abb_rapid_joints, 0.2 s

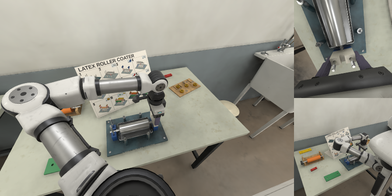R joints -42 103 88 130 79 83 3, 576 -150 92, 1 0 -100, 100 0 1, 68. Torso joints 605. Base. Head -15 45. Camera 248 -22 579, 68 -19 -71, -26 -96 0
MoveAbsJ [-41.9,103.3,87.6,129.8,78.7,83.1,2.5], vmax, fine, tool0;
g_MoveTo 67.6;
Set_torso [605.4];
Set_base [0.0,0.0,0.0];
Set_head [-15.4,45.2];

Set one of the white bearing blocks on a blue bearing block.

MoveAbsJ [-42.0,103.3,87.5,129.8,78.6,83.2,2.7], vmax, fine, tool0;
g_MoveTo 82.6;
Set_base [0.1,-0.2,0.0];
